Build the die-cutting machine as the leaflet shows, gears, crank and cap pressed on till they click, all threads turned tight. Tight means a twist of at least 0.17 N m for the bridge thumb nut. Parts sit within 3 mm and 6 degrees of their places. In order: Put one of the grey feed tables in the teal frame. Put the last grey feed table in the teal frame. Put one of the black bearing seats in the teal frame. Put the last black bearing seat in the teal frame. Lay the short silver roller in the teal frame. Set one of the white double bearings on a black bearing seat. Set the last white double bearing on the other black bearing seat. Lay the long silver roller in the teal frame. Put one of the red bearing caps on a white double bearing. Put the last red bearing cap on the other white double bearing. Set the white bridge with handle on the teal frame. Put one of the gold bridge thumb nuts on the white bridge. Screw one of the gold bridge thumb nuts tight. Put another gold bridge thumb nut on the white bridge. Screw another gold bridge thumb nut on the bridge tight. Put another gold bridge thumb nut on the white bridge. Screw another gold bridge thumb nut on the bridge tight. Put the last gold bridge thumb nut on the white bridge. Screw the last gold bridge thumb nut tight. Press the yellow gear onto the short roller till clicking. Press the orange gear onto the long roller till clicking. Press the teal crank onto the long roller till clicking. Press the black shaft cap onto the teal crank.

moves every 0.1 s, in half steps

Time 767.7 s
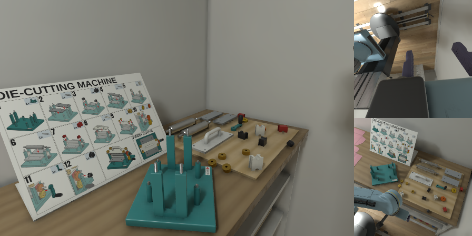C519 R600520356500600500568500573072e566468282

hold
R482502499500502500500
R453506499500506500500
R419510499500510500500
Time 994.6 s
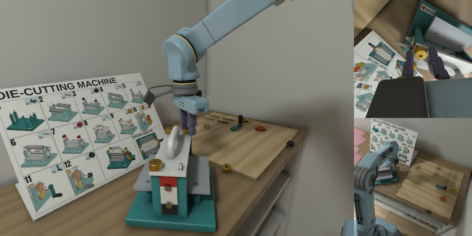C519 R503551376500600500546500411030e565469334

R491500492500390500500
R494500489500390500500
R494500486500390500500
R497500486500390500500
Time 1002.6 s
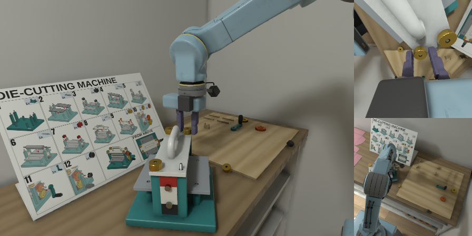C519 R508552371500600500411500546030e579469348

R503500511499408501500
R499500510499422501500
R497500506500446500500
R497500503500474500500
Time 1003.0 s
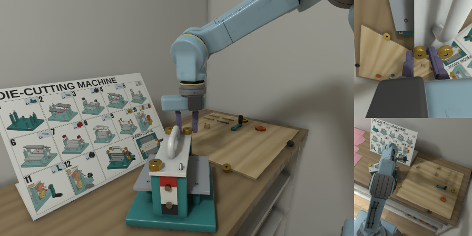C519 R508552373500600500401500489030e580470352

hold
hold
hold
R500500497500528500488
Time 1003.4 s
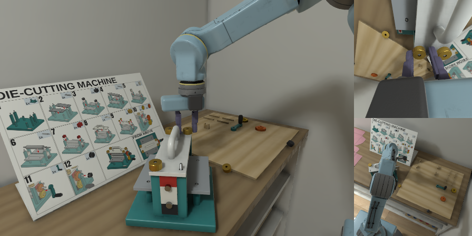C519 R508552374500600499401500489030e580470352

R499500493500558500500
R497500489500580500500
R496500490501596499500e490494482
R493500490501604499500
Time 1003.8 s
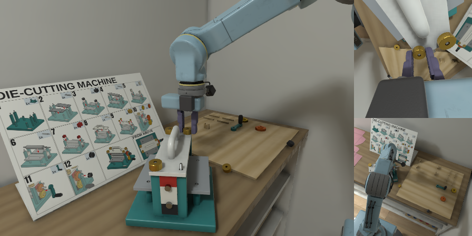C519 R507552372500600500414500551024e579469349

R491500492500604500491
R490500493500604500500
R489500494500604500500
R487500499500606500500
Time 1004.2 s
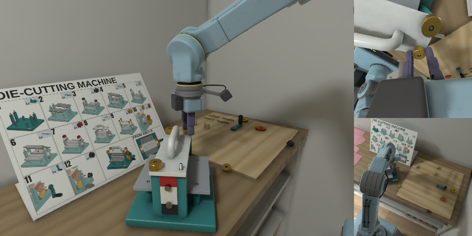C519 R505552370500600500477500597024e576468344

R487500502500606500500
R489500503500604500500
R489500506500604500500
R490500507500604500500
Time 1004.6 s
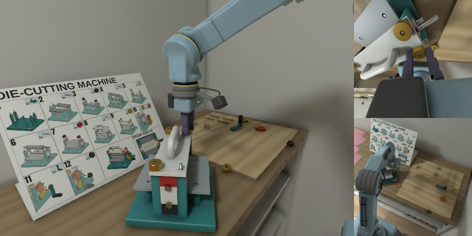C519 R503552370500600500553501585024e572468340

R490500510500604500500
R492500511501606499500
R496500513499608499500
R497500514500608500500
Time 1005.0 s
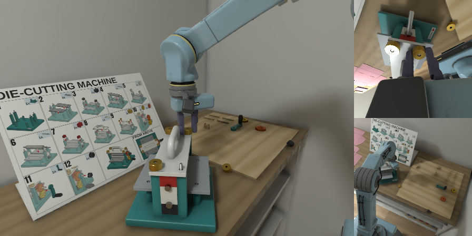C519 R502552372500600499598501520024e568468338

R500500514501610499500
R503500514501610499500e490504493
R506500514501610499500
R509500511500610500500
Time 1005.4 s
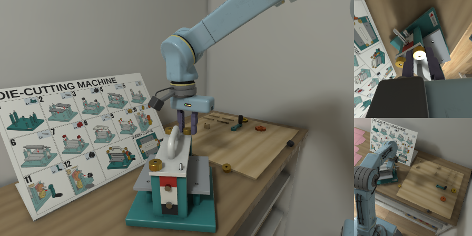C519 R502552375500600500581500441024e566469335

R510500507500600500500
R507500504499580499500
R504500504499554499504
R503500503500526500500
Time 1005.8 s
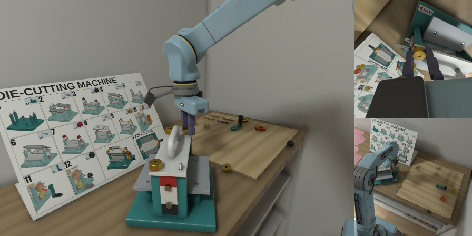C519 R503552376500600500541499409023e565469333

hold
hold
R500500500500502500500
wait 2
R500500500500502500510
R500500500500502500508
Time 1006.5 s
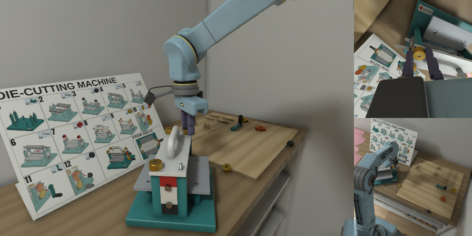C519 R503552376500600500540500408026e565469333

hold
hold
hold
hold
R499482501
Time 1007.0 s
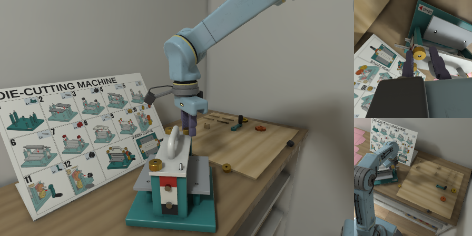C519 R503552376500600500540500408031e565469333

R499460504500498500500
R503442503500490500500
R506438500501478499500
R511454497501462499500
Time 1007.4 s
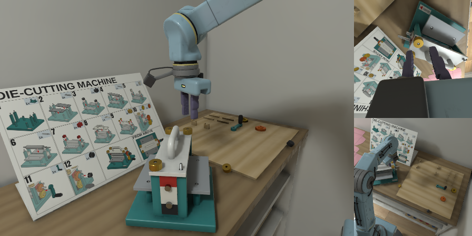C519 R504539376500600500551500414031e568467331

R517480497501450499504
R520502497501442499500
R520514497503436497500
R520520497503436497500
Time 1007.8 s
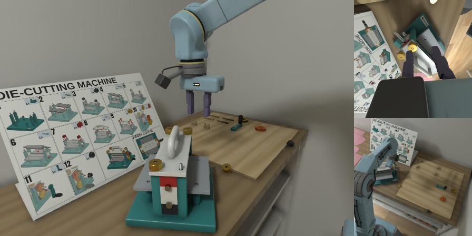C519 R509540375501600502584500445035e572465331

R520520497503436497500
R521520496503436497500
R520520494501436496500
R520520497501436496500
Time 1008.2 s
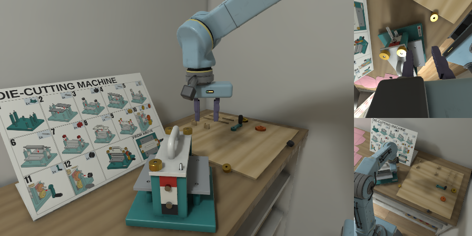C519 R513545374502600505600499492035e576464331

R520520497501436496500
R521520496501436496500
R521520496501436496500
R520522497501436496500
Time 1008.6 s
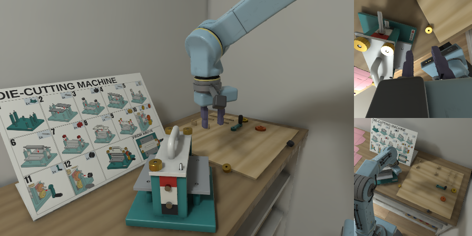C519 R518549374502600507592496540035e578463331

R520522497501436493500
R521520496501434493500
R521520496500436494500
R521520496501436493500
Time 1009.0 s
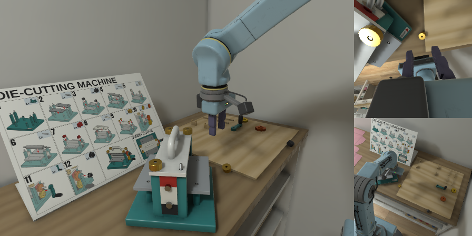C519 R522554373503600509561491579035e581463331

R520520497501436493500
R520520497501436493500
R521520496501436493500
R520520494500436492500
